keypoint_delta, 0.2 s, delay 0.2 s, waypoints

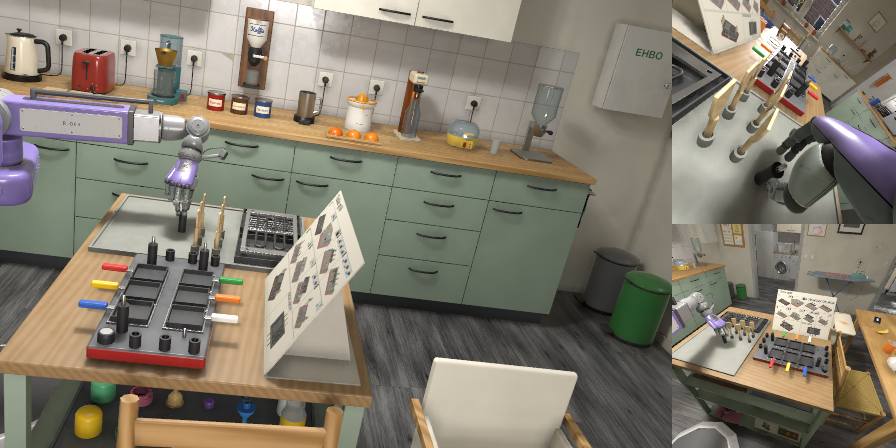R -323 642 1680, 0 100 0, -10 0 -100, 33, tips 15 24 122, 24 72 123, 6 72 123, -8 31 78, -18 32 70. Base. Camera 1580, 6 34 94, 99 -17 0

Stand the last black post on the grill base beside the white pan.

R499518500501500493502499507t500504499i500499500m500498500r499499499l501499499 B500500500
